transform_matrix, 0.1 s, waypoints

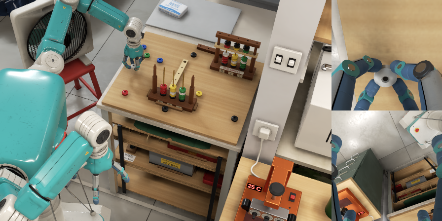R 349 -296 1198, 0 0 -100, 0 100 0, 126, tips 0 -73 123, 72 0 123, 0 72 123, -72 0 123. L 348 554 800, -1 0 -100, 89 46 -1, 23, tips 0 15 123, 17 0 123, 0 -21 123, -19 0 123. Base. Camera 543 -1028 2349, -2 65 -76, 100 6 3
right matrix: -1.000 0.000 0.001 0.349 0.000 1.000 -0.001 -0.296 -0.001 -0.001 -1.000 1.198; gripper: 0.126; thumb: 0.000 -0.073 0.123; index: 0.072 0.000 0.123; middle: 0.000 0.072 0.123; ring: -0.072 0.000 0.123
left matrix: -0.461 0.887 -0.007 0.348 0.887 0.461 0.002 0.554 0.005 -0.006 -1.000 0.800; gripper: 0.023; thumb: 0.000 0.015 0.123; index: 0.017 0.000 0.123; middle: 0.000 -0.021 0.123; ring: -0.019 0.000 0.123
base: 0.000 0.000 0.000

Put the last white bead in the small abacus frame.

right matrix: -1.000 0.000 0.000 0.349 0.000 1.000 0.001 -0.296 0.000 0.001 -1.000 1.198
left matrix: -0.461 0.887 -0.008 0.372 0.887 0.461 0.006 0.527 0.009 -0.005 -1.000 0.874; gripper: 0.008; thumb: 0.000 0.010 0.122; index: 0.015 0.000 0.122; middle: 0.000 -0.014 0.121; ring: -0.011 0.000 0.121
